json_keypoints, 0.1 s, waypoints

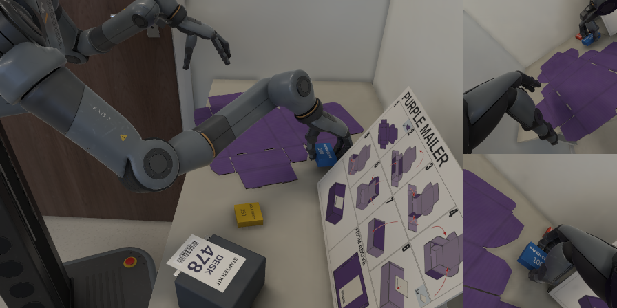R 687 -197 823, -1 0 -100, 98 -22 -1, 41, tips 17 15 124, 26 73 124, 6 72 125, -15 72 121. L 489 167 948, 8 -2 -100, -98 18 -9, 96, tips 17 13 122, 29 -106 123, 6 -107 125, -18 -107 121. Base. Camera 236 -865 1394, 24 77 -59, 95 -31 -2
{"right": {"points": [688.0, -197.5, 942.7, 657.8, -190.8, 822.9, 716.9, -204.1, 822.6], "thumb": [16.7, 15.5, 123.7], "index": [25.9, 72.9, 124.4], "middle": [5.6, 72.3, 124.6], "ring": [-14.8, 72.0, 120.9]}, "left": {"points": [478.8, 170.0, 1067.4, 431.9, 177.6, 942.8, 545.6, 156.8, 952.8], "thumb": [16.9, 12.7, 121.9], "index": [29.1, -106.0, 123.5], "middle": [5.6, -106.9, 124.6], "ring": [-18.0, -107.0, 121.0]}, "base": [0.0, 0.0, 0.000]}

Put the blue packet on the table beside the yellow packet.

{"right": {"points": [629.8, -219.2, 968.7, 606.4, -213.6, 848.9, 651.4, -222.9, 848.5], "thumb": [17.6, 27.1, 122.5], "index": [25.9, 67.1, 123.5], "middle": [5.6, 67.7, 123.5], "ring": [-14.9, 71.0, 120.7]}, "left": {"points": [478.9, 170.2, 1068.2, 431.9, 177.0, 943.7, 545.7, 157.2, 953.6]}}
